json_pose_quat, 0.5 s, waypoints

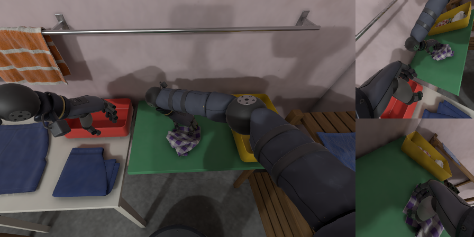R 563 -29 836, 0 -1 -100, -2 -100 1, 39, tips 15 20 124, 21 73 125, 4 74 125, -12 72 122, -28 74 109. L 438 228 1013, 7 -5 -100, -79 60 -9, 43, tips 15 -18 124, 21 -76 125, 4 -76 125, -13 -76 122, -28 -79 109. Base. Head 0 50. Camera 126 0 1418, 64 0 -77, 0 -100 0
{"right": {"position": [0.563, -0.029, 0.836], "rotation": [0.007, 1.000, -0.012, 0.001], "gripper": 0.039, "thumb": [0.015, 0.020, 0.124], "index": [0.021, 0.073, 0.125], "middle": [0.004, 0.074, 0.125], "ring": [-0.012, 0.072, 0.122], "little": [-0.028, 0.074, 0.109]}, "left": {"position": [0.438, 0.228, 1.013], "rotation": [0.019, -0.444, 0.895, -0.038], "gripper": 0.043, "thumb": [0.015, -0.018, 0.124], "index": [0.021, -0.076, 0.125], "middle": [0.004, -0.076, 0.125], "ring": [-0.013, -0.076, 0.122], "little": [-0.028, -0.079, 0.109]}, "base": [0.000, 0.000, 0.000], "head": [0.000, 0.874]}

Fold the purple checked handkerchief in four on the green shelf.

{"right": {"position": [0.563, -0.035, 0.832], "rotation": [0.026, 1.000, -0.012, -0.002], "gripper": 0.004, "thumb": [0.017, 0.044, 0.120], "index": [0.020, 0.058, 0.123], "middle": [0.004, 0.065, 0.123], "ring": [-0.012, 0.064, 0.122], "little": [-0.028, 0.066, 0.109]}, "left": {"gripper": 0.044}, "head": [0.002, 0.874]}
